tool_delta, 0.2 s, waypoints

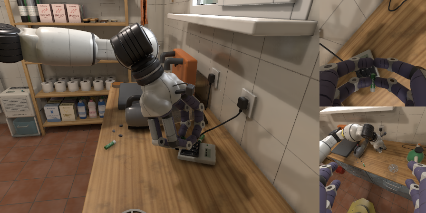R -348 6 282, 57 63 53, 55 18 -81, 202, tips 29 -117 235, 29 116 235, -29 116 235, -29 -116 235. L 99 372 537, 50 86 2, -54 33 -77, 0, tips 29 12 210, 29 -10 210, -29 -14 211, -29 17 211. Camera 476, 1 43 90, 100 -1 0

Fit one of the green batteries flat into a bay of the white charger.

R499500500500500500500r500500500 L517461534518505470500t500499500i500501500m500503499r500498499
